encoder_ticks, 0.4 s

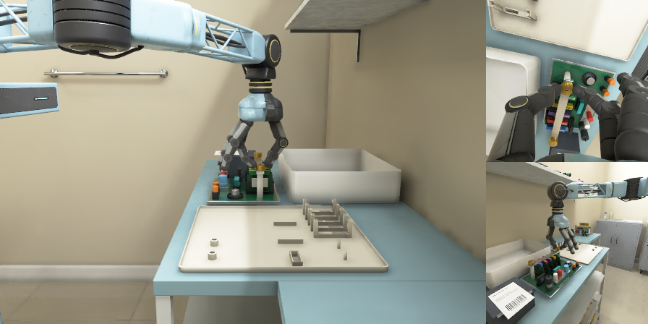R joints 30 89 86 95 90 -85 48, 753 184 114, 1 0 -100, -96 -28 -1, 19, tips 0 -23 175, 30 98 175, 0 20 177, -30 99 175. Torso joints 599. Camera 830 -856 321, -12 97 -20, 99 12 0
2390,3059,3023,3124,3077,1077,2596,19,0,-23,175,30,98,175,0,20,177,-30,99,175,599

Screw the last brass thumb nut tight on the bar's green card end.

2387,3052,3019,3121,3086,1079,3034,5,0,-13,172,30,95,176,0,4,172,-30,97,176,596
